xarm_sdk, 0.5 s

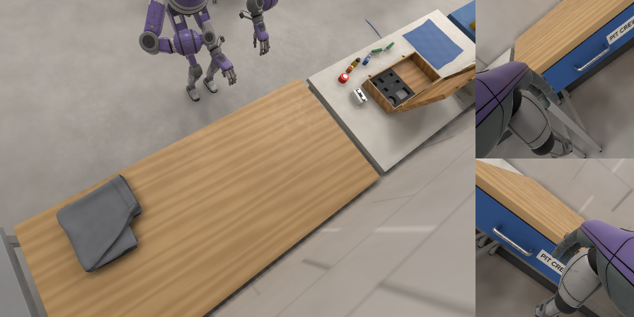R 523 -106 831, 37 3 -93, 93 9 37, 70, tips 15 4 125, 21 89 126, 4 89 125, -13 90 122. L 451 146 856, 17 -2 -99, -98 9 -17, 58, tips 15 -10 124, 21 -83 126, 4 -83 125, -12 -84 121. Base. Camera 1161 -626 1868, -20 27 -94, 55 82 12
right.set_servo_cartesian([522.7, -106.2, 831.0, 158.4, 0.1, 95.5])
right.set_gripper_position(621)
right.move_thumb(14.7, 3.9, 124.5)
right.move_index(21.4, 89.0, 125.9)
right.move_middle(4.1, 89.2, 125.5)
right.move_ring(-12.8, 90.1, 121.8)
left.set_servo_cartesian([451.0, 146.2, 856.2, -170.1, 0.0, -95.2])
left.set_gripper_position(514)
left.move_thumb(15.0, -10.2, 124.2)
left.move_index(20.9, -83.4, 125.6)
left.move_middle(4.1, -82.9, 125.1)
left.move_ring(-12.2, -84.3, 121.5)
base.move(0.0, 0.0, 0.0)

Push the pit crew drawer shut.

right.set_servo_cartesian([515.7, -114.3, 831.9, 160.2, 0.0, 95.5])
right.move_thumb(14.8, 4.0, 124.6)
right.move_index(21.4, 89.1, 125.9)
right.move_middle(4.2, 89.3, 125.5)
right.move_ring(-12.7, 89.6, 121.8)
left.set_gripper_position(513)
left.move_thumb(15.1, -9.8, 124.3)
left.move_index(20.9, -83.6, 125.6)
left.move_ring(-11.9, -84.6, 121.4)
base.move(-0.1, 0.0, 0.0)
